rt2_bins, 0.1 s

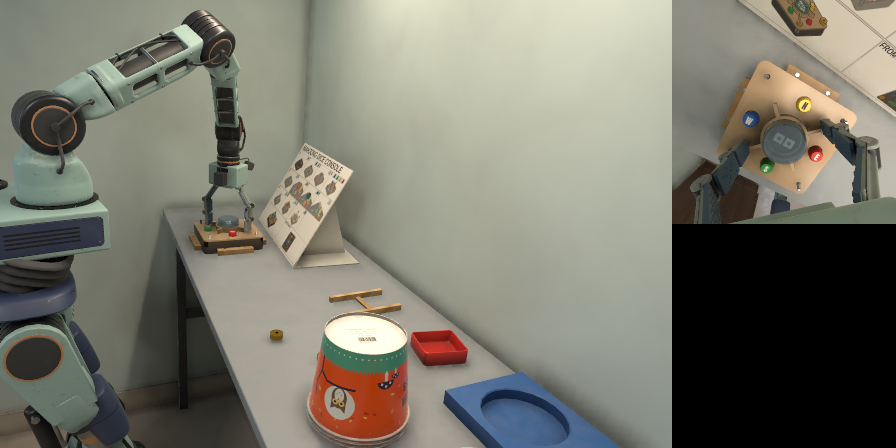R 505 251 53, 0 0 -100, 54 -84 0, 117. Base. Camera -119 -1076 543, 58 75 -31, 80 -59 7

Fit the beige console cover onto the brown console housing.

0 128 128 132 128 128 128 26 128 128 128
